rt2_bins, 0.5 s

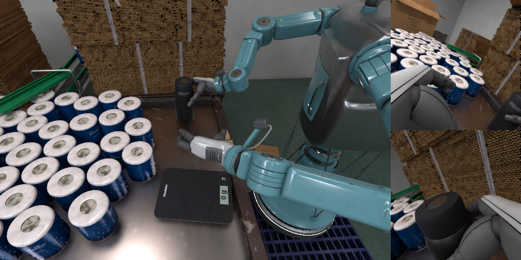R 639 137 113, 62 62 -48, 71 -70 0, 96, tips 15 -8 124, 21 101 125, 4 103 125. L 496 387 179, 31 -86 -41, -94 -34 0, 96, tips 15 12 123, 21 -106 124, 4 -106 125. Camera 408 781 565, 20 -71 -68, -96 -28 1

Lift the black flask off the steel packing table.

0 128 128 128 128 128 128 46 128 134 128 128 121 128 128 122 128 128 128 128 128 128 128 0 128 128 128 128 128 128 128 128 128
